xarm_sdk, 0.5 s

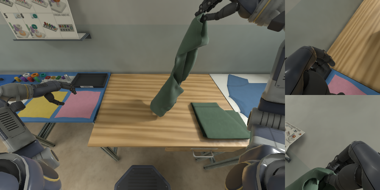R 544 -196 696, 57 60 -56, 38 41 83, 1, tips 15 36 126, 22 51 126, 1 52 126, -13 47 122, -28 49 110. L 445 386 372, 21 -15 -96, -78 57 -26, 60, tips 15 -9 124, 21 -84 125, 4 -84 125, -13 -84 122, -28 -87 109. Base. Head 0 49. Camera 112 0 775, 66 0 -75, 0 -100 0
right.set_servo_cartesian([544.2, -195.9, 696.2, 124.1, 0.1, 136.8])
right.set_gripper_position(5)
right.move_thumb(15.1, 36.0, 125.6)
right.move_index(22.2, 51.4, 126.0)
right.move_middle(1.5, 51.7, 125.9)
right.move_ring(-12.6, 47.2, 122.0)
right.move_little(-28.1, 48.6, 109.6)
left.set_servo_cartesian([445.4, 386.3, 371.9, -164.7, 0.1, -126.1])
left.set_gripper_position(527)
left.move_thumb(15.4, -9.5, 123.9)
left.move_index(21.1, -84.1, 125.3)
left.move_middle(3.6, -83.9, 124.9)
left.move_ring(-12.7, -84.3, 121.9)
left.move_little(-28.0, -87.0, 109.4)
base.move(0.0, 0.0, 0.0)
head.move(0.1, 48.8)

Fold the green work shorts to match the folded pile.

right.set_servo_cartesian([543.9, -196.0, 696.8, 124.0, 0.1, 136.8])
right.set_gripper_position(0)
right.move_thumb(20.0, 76.7, 104.8)
right.move_index(18.3, 29.3, 115.3)
right.move_middle(4.5, 40.4, 119.7)
right.move_ring(-12.5, 46.7, 121.8)
right.move_little(-28.0, 48.5, 109.6)
left.set_servo_cartesian([445.3, 386.4, 372.0, -164.7, 0.1, -126.1])
left.set_gripper_position(525)
left.move_thumb(15.5, -9.5, 123.9)
left.move_index(21.1, -84.2, 125.3)
left.move_ring(-12.7, -83.7, 121.8)
left.move_little(-27.9, -87.0, 109.4)
head.move(0.0, 48.8)
